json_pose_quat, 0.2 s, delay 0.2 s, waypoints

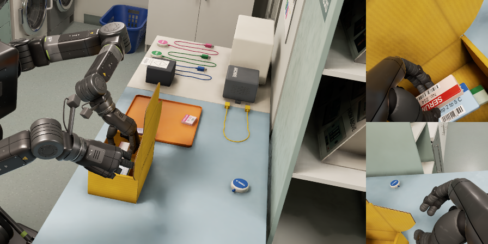R 631 -118 1104, -9 74 -67, 99 13 0, 30, tips 15 24 124, 23 69 125, 7 70 125, -10 40 66, -21 39 59. L 530 93 962, 2 1 -100, -96 -27 -2, 29, tips 16 -24 124, 24 -68 126, 6 -68 125, -10 -43 56, -22 -42 51. Base. Camera 1134 -1016 1853, -30 80 -52, 90 42 12
{"right": {"position": [0.631, -0.118, 1.104], "rotation": [0.304, -0.603, -0.687, -0.269], "gripper": 0.030, "thumb": [0.015, 0.024, 0.124], "index": [0.023, 0.069, 0.125], "middle": [0.007, 0.070, 0.125], "ring": [-0.010, 0.040, 0.066], "little": [-0.021, 0.039, 0.059]}, "left": {"position": [0.530, 0.093, 0.962], "rotation": [0.009, -0.796, 0.605, -0.008], "gripper": 0.029, "thumb": [0.016, -0.024, 0.124], "index": [0.024, -0.068, 0.126], "middle": [0.006, -0.068, 0.125], "ring": [-0.010, -0.043, 0.056], "little": [-0.022, -0.042, 0.051]}, "base": [0.000, 0.000, 0.000]}

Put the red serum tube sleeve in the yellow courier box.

{"right": {"thumb": [0.015, 0.024, 0.125], "little": [-0.021, 0.040, 0.059]}, "left": {"position": [0.528, 0.092, 0.924], "gripper": 0.015, "thumb": [0.018, -0.042, 0.119], "index": [0.023, -0.058, 0.123], "middle": [0.006, -0.059, 0.122]}}
